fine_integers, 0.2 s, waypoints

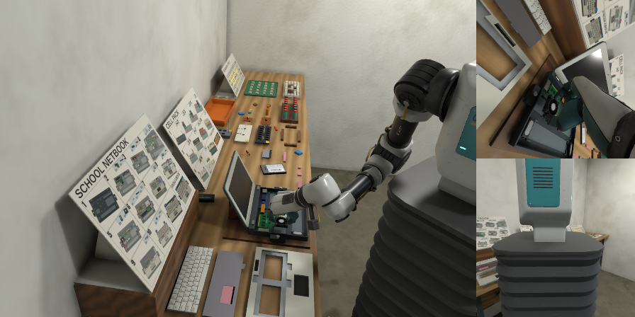R 190 -414 60, -32 -27 -91, 68 -73 -2, 23, tips 15 21 124, 15 74 126, 6 45 63, -10 43 56, -22 42 51. Base. Camera 872 213 810, -54 -68 -50, -80 60 3
18975,-41406,6008,27332,10801,-6089,2343,1546,2107,12446,1471,7371,12566,638,4531,6327,-1026,4312,5603,-2192,4162,5116,0,0,0

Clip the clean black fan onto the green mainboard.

19120,-41410,6049,27332,10805,-6089,788,1609,2953,12321,1569,6510,12447,643,4447,6292,-1076,4347,5555,-2148,4157,5112,2,1,1
